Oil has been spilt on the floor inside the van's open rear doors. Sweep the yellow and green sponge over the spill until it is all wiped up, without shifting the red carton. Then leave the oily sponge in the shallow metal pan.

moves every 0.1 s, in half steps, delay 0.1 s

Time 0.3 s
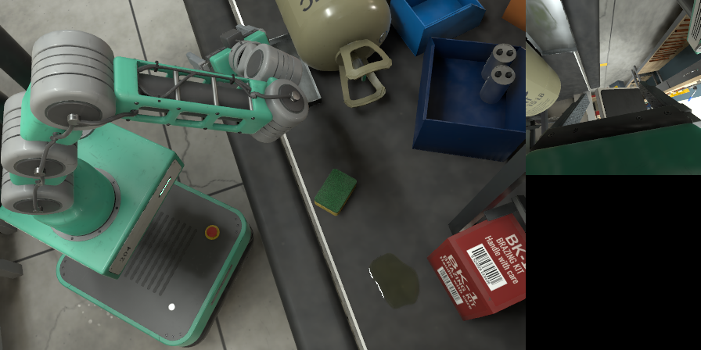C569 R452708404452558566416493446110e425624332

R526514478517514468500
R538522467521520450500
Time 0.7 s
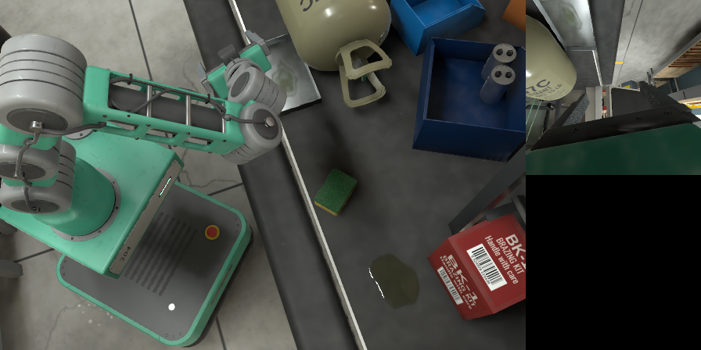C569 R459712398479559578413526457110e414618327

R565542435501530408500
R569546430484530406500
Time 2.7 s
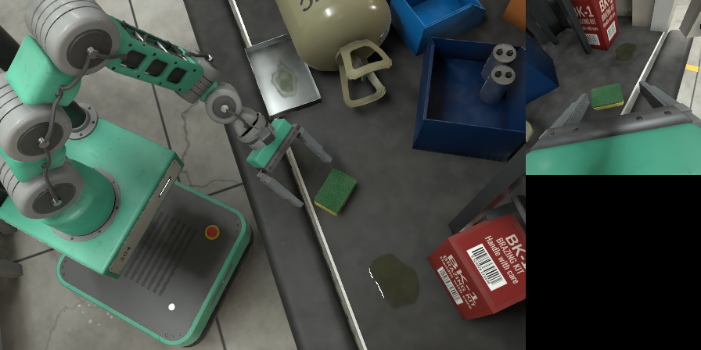C569 R499753340564563457444500417110e418631359

R513510501
R528524500
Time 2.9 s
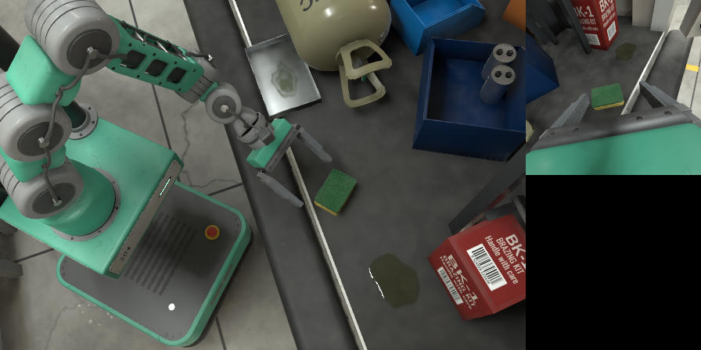C569 R500754340564563457444500417110e419632359

R545544500500502500500
R556554500498502499500
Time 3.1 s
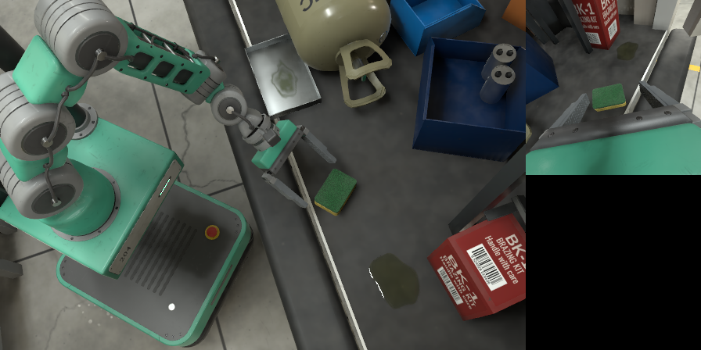C569 R504758340564563456443500418110e423635360

R552564498
R540566496
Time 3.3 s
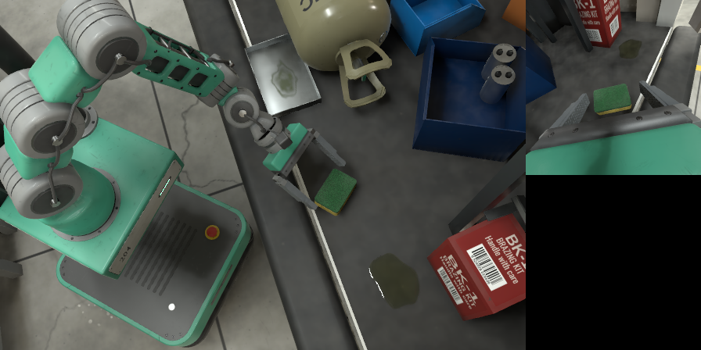C569 R510764340563563455443499418110e428642362

R523560496
R512548496
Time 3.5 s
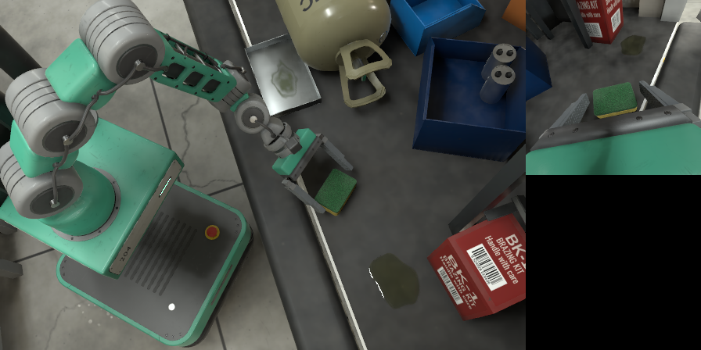C569 R512770340563563455443499418110e432647363

R505532498
R504516500
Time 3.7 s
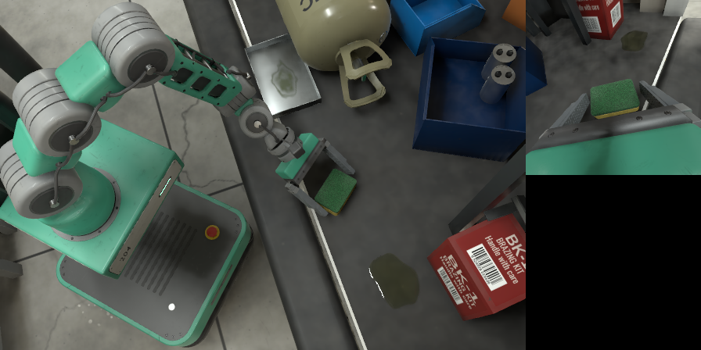C569 R513774339564563455443499418110e434651363

R502506501
hold
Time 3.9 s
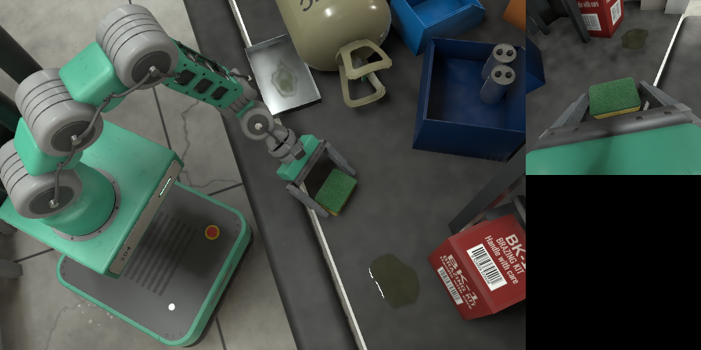C569 R513774339564563455443500418110e434651363

hold
hold
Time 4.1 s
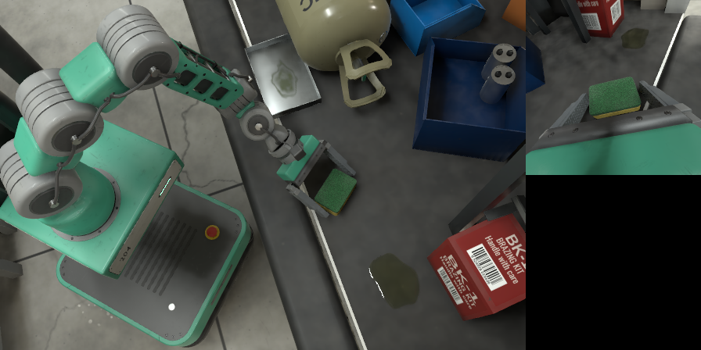C569 R513775339564563455443500418110e434651363

R500498500501500498462
hold
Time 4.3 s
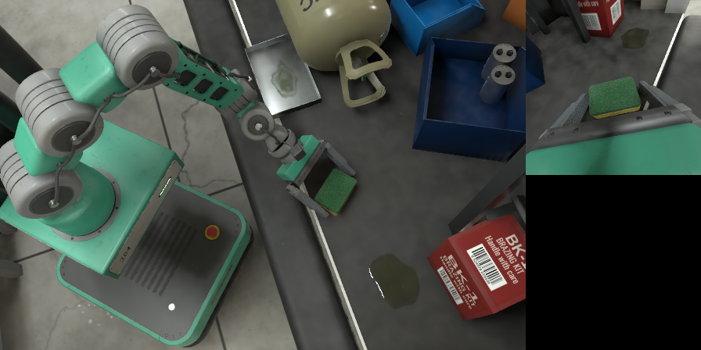C569 R513774339564563456443500418110e434651363

hold
hold
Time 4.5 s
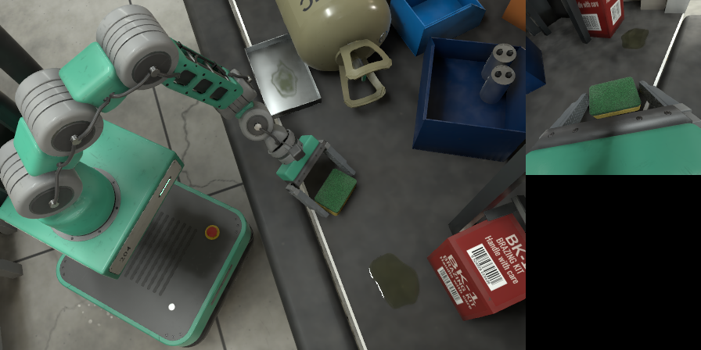C569 R513774339564562456443500418100e434651363

hold
hold
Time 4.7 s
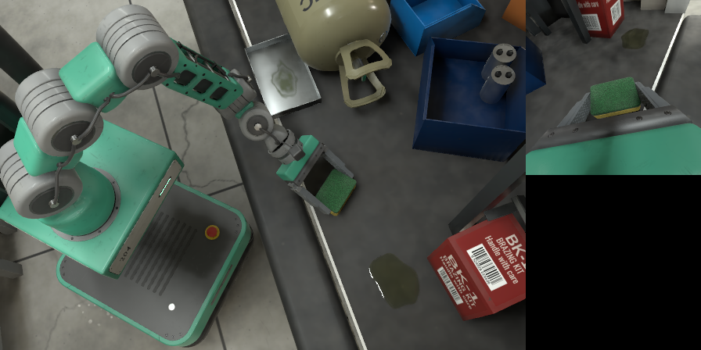C569 R513774339564562456443500418084e434651363

hold
hold
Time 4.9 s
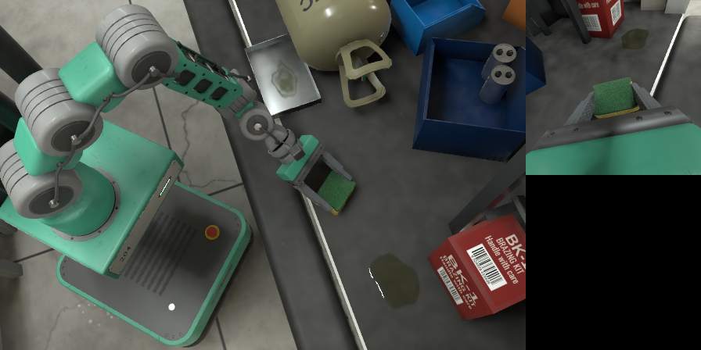C569 R513774339564562456443500418075e434651363

hold
hold
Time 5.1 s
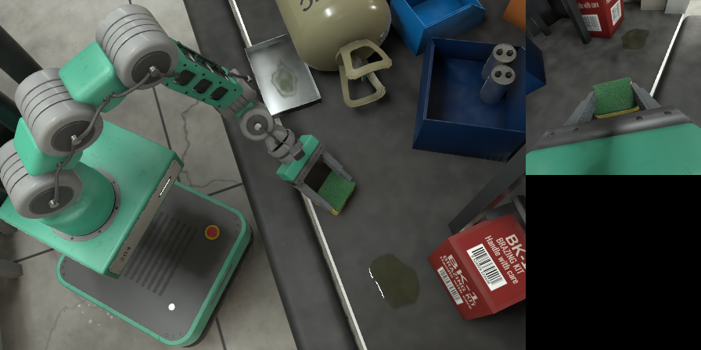C569 R513774339564562456443500418075e434651363

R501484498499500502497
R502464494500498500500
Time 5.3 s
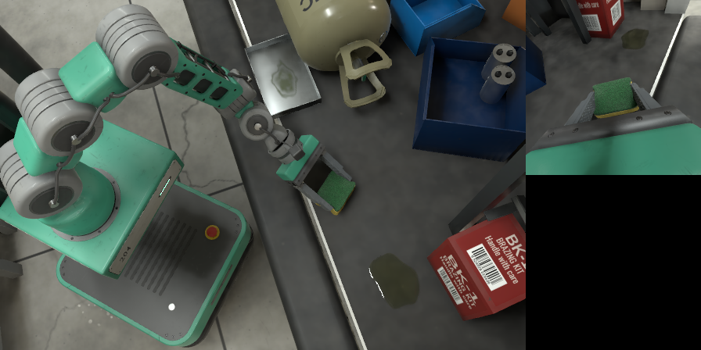C569 R513773339564563456443500418074e434651363

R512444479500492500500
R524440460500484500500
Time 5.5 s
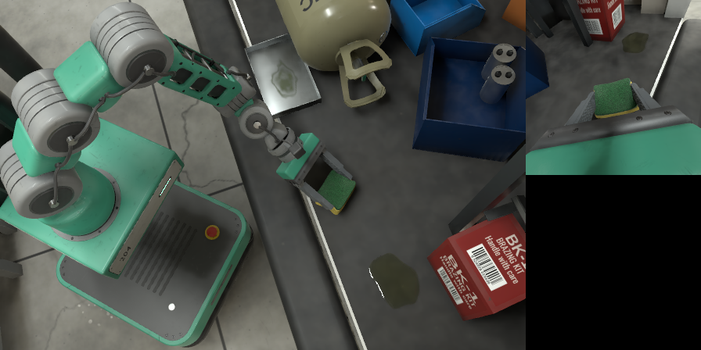C569 R514768338565562457445500417076e432646361

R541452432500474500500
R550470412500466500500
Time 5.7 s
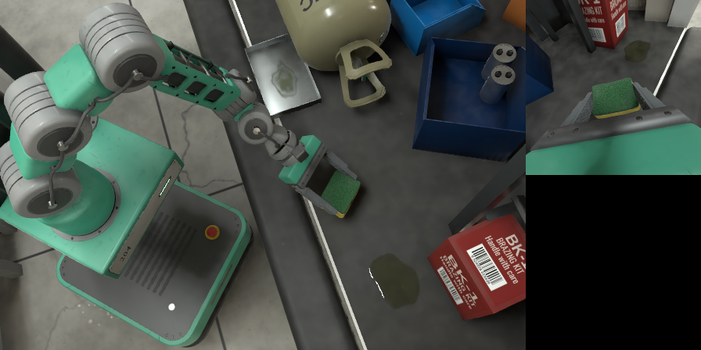C569 R518763333568562462452500413087e432640353

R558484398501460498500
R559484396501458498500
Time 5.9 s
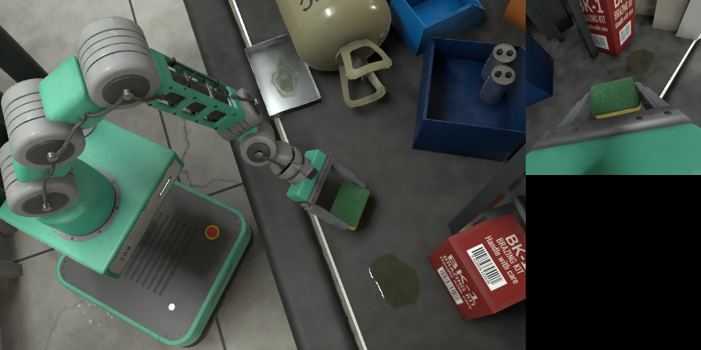C569 R523761323573562471463500407092e433637342

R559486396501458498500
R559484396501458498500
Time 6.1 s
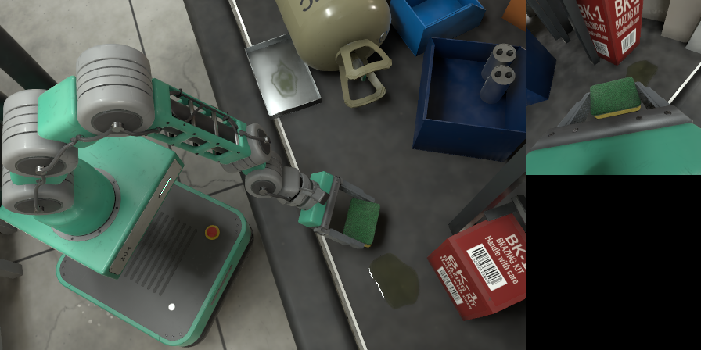C569 R529760313576562481476500403093e434636329

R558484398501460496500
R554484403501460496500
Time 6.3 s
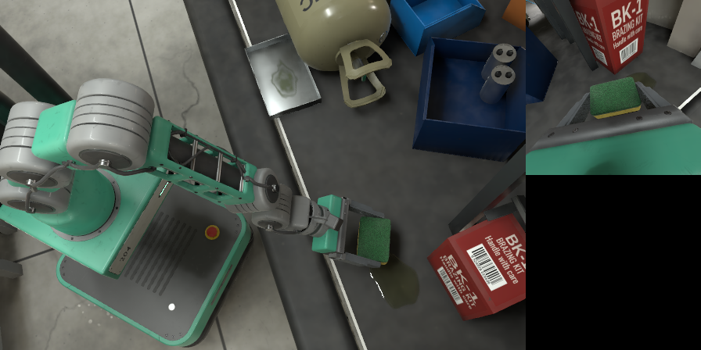C569 R534759303579561492489500401094e434637316

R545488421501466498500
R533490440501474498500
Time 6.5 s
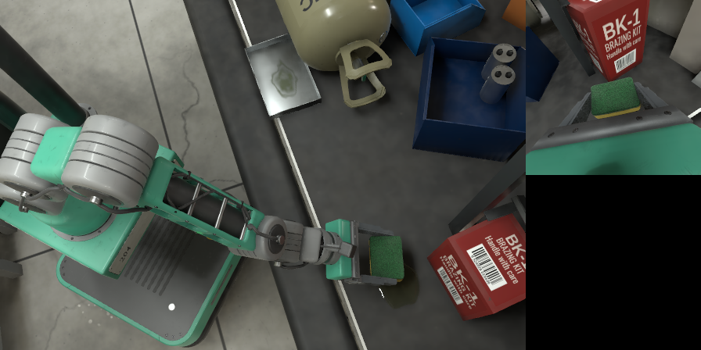C569 R539757294580561501501500400080e434640306

R520494463501482498500
R510498478501490498500
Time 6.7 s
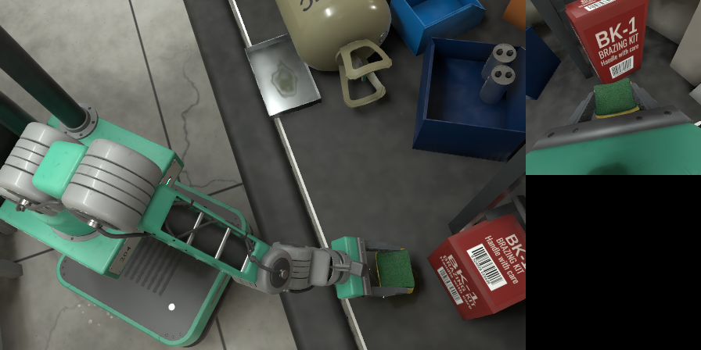C569 R541756290580560506508500400074e434642301

R505500491
hold
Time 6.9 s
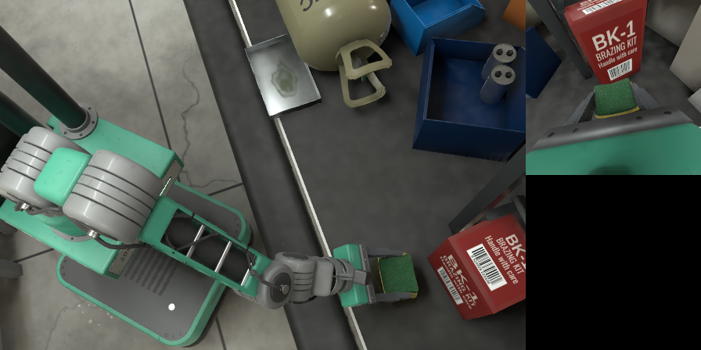C569 R542756288580560508510500400073e435643300

hold
hold
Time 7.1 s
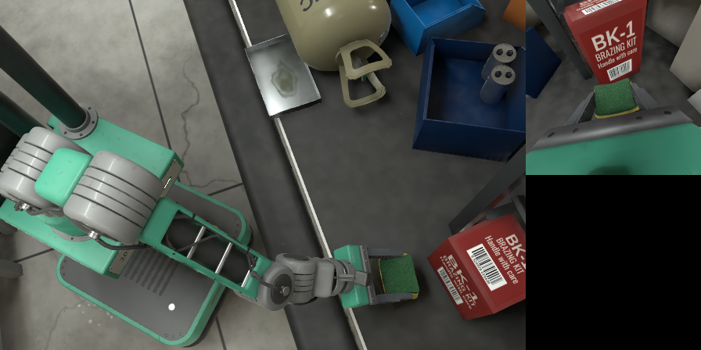C569 R542756288580560508510500400073e435643299

R488514508
R477528517
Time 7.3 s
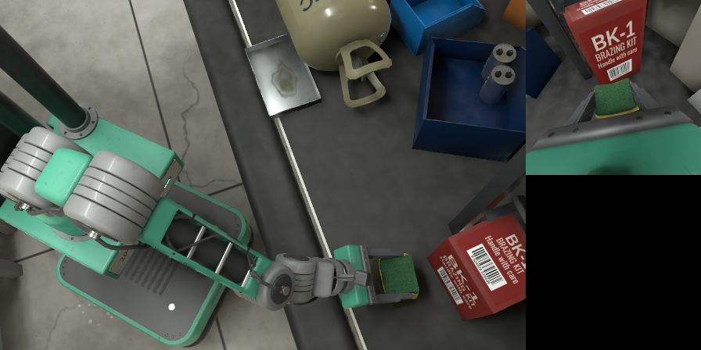C569 R542757289580560508510500400073e435643300

R461552530
R454564536
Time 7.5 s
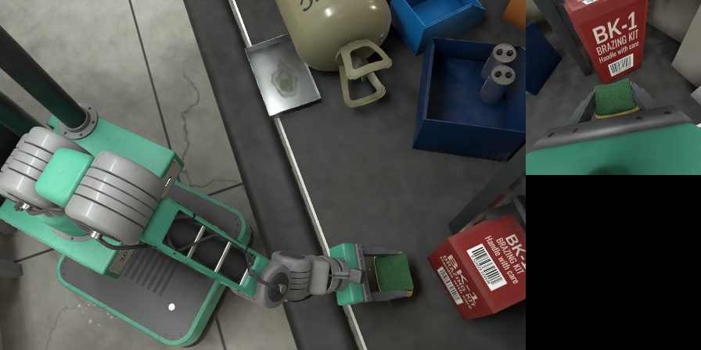C569 R538761291580560508510500400073e435644300

R452574537
R463566529
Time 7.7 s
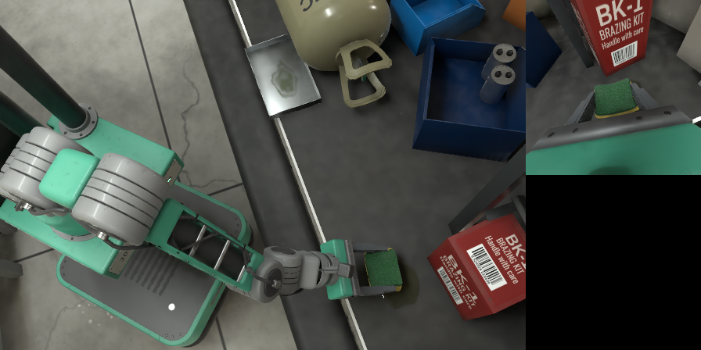C569 R533769295580560508510500400073e437647300

R487548518
R508528512
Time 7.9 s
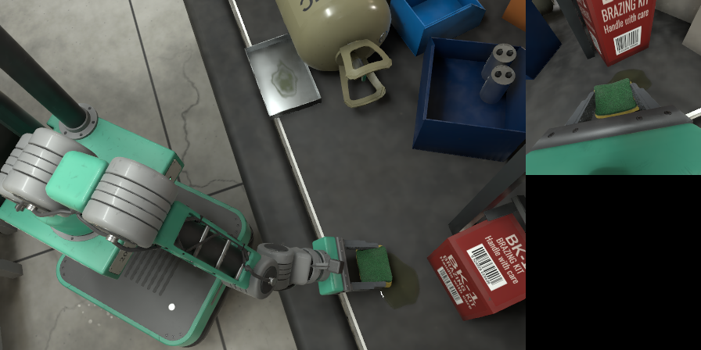C569 R531774297580560508510500400074e439650300

R531514509
R548508510
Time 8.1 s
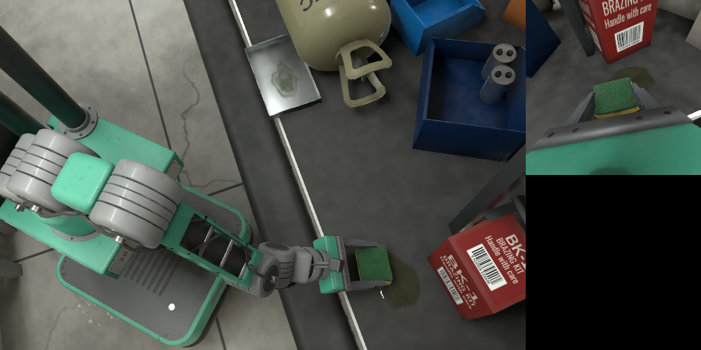C569 R534775298580559508510500400074e440652300

R558506509
R558506509
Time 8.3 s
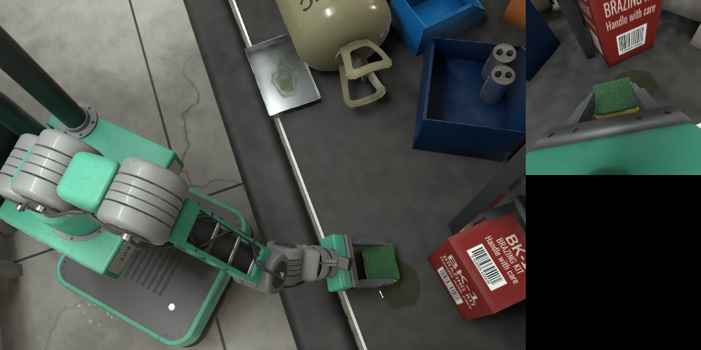C569 R539775299580560508510500400074e442654302

R557504509
R553504507
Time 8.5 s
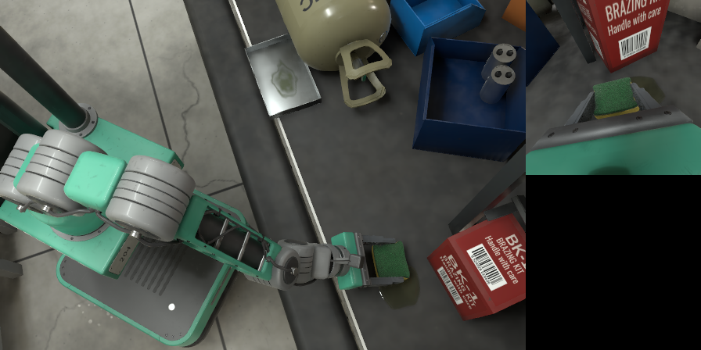C569 R545775300580560508510500400074e444656303

R532504501
R507502492
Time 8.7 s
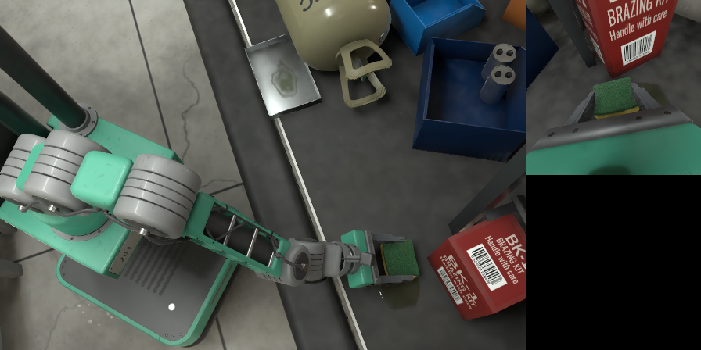C569 R548775300580560508510500400074e445657304

R478504485
R459504478
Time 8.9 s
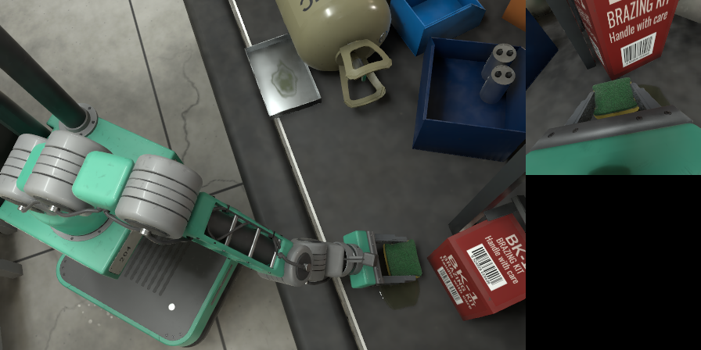C569 R547775299580559508510500400074e444657303

R447504476499500502500
R445504475
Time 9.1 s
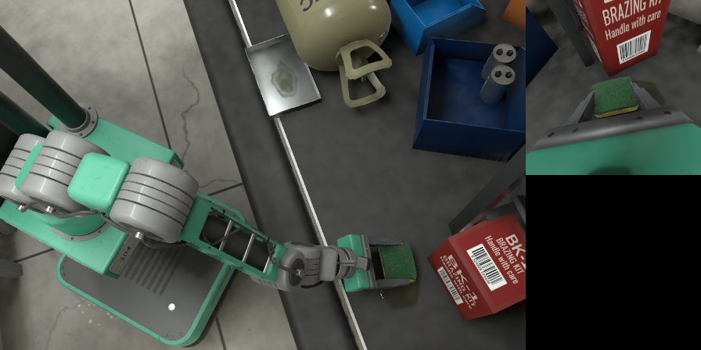C569 R542775297580559508510500400074e442655301

R445504475
R449504476
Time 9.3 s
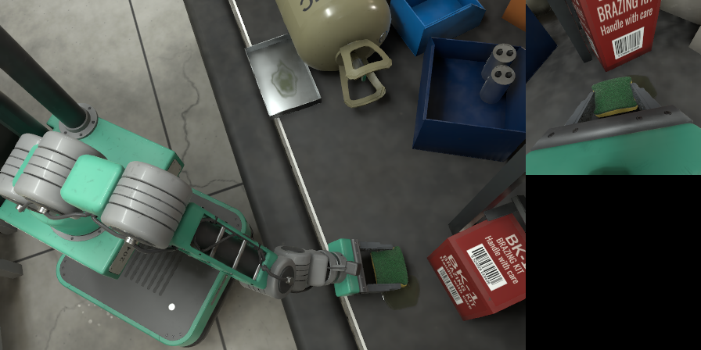C569 R537775295580560508510500400074e440654299

R465504478
R488506481
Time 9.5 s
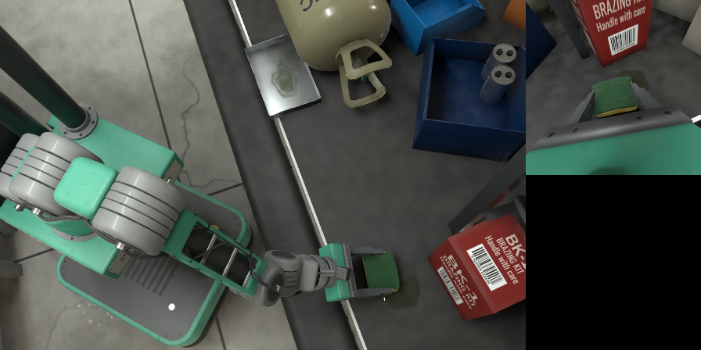C569 R534775293580560508510500400074e439653297

R517504483
R540504485
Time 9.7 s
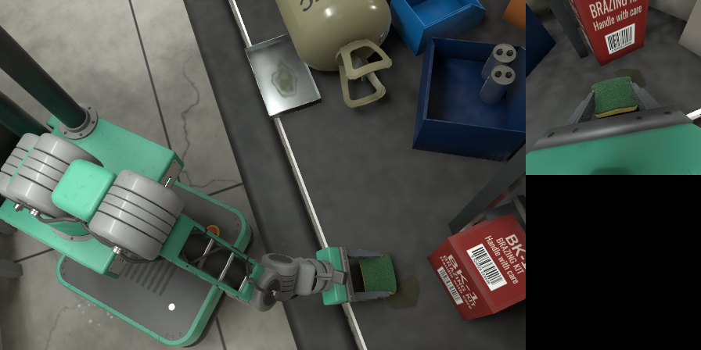C569 R534775291580560508510500401074e439654296

R554504486
R558504488
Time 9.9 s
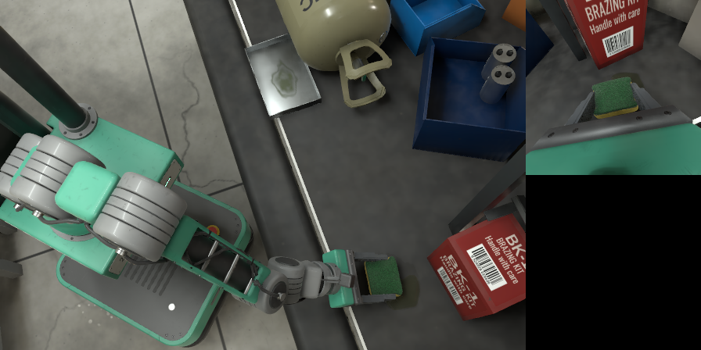C569 R539775290580560508510500401074e440656296

R557504485
R555504485
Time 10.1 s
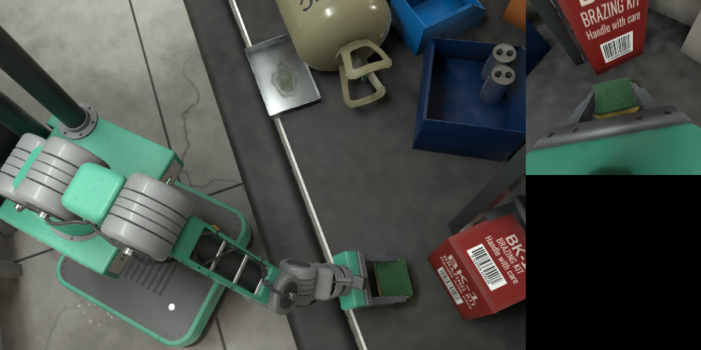C569 R545775289580560508510500401074e442658297

R540504485
R523502485
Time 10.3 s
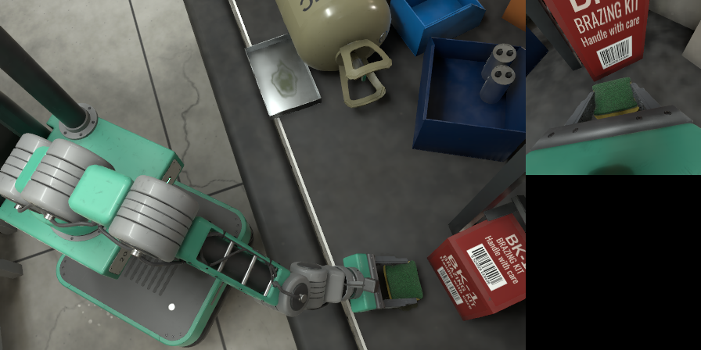C569 R549775287580560508510500401074e443660297

R491504484
R467504481
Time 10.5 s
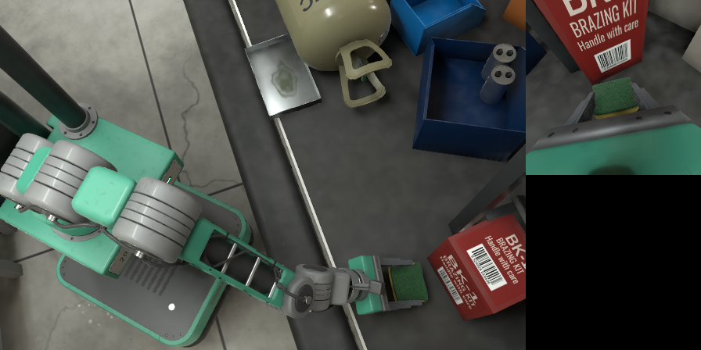C569 R549775286580560508510500401074e443661296

R448504478
R444504479
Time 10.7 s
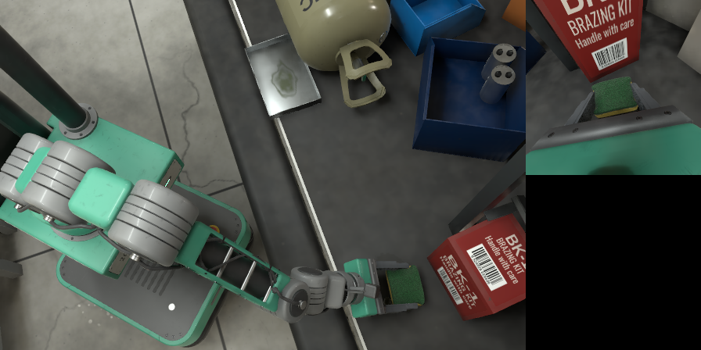C569 R545775284580560508510500401074e441659294

R443504476
R446504479
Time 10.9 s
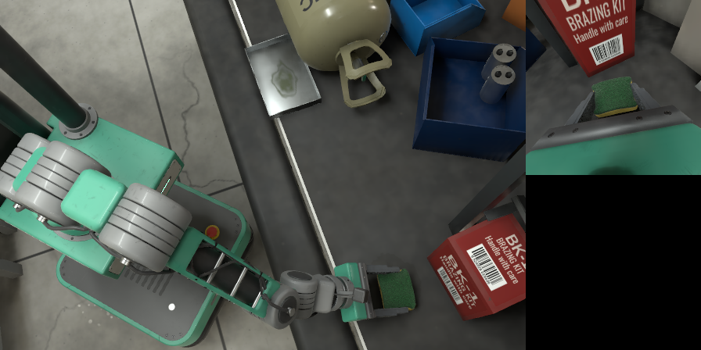C569 R540775282580560508510500400074e439657292

R458504480
R479506488
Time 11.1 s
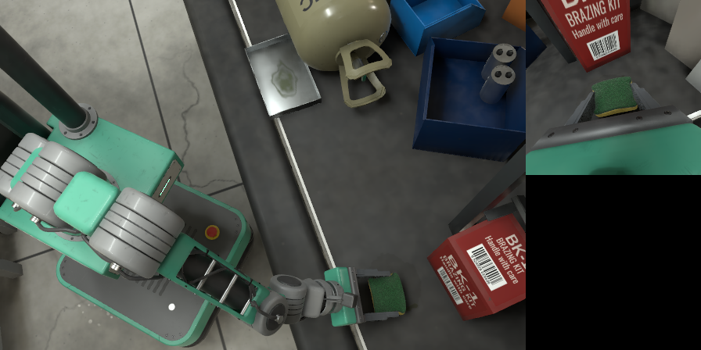C569 R535775280580560508510500400074e437656290

R508506495
R534504500
